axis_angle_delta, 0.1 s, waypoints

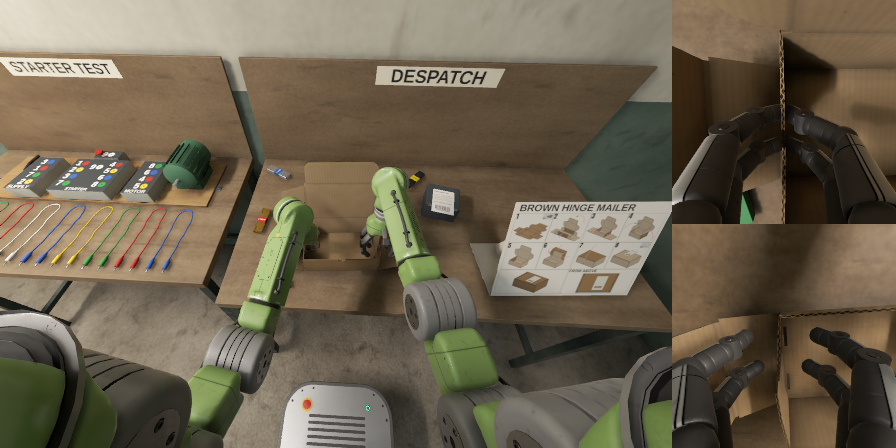R 533 -108 874, -13 0 -99, -2 100 0, 55, tips 18 -37 146, 18 34 147, -18 27 146, -18 -30 146. L 563 126 850, 32 1 -95, 3 -100 0, 0, tips 19 4 145, 18 -7 146, -18 -7 143, -18 7 143. Base. Camera 105 3 1557, 61 3 -79, 5 -100 0

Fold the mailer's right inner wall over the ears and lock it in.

right position: 0.1 -0.1 4.6; rotation: 0.06 -0.20 -0.98 9.7; gripper: 5.6; thumb: 0.0 0.1 0.0; index: 0.0 0.1 0.0; middle: 0.0 0.8 0.0; ring: 0.0 -0.5 0.0
left position: 0.0 0.0 -0.9; rotation: -0.07 0.99 -0.14 0.9; gripper: 0.1; thumb: -0.1 -3.0 -2.2; index: 0.0 4.3 -3.5; middle: 0.0 1.4 -0.7; ring: 0.0 -1.4 -0.7
base: 0.1 0.0 0.0
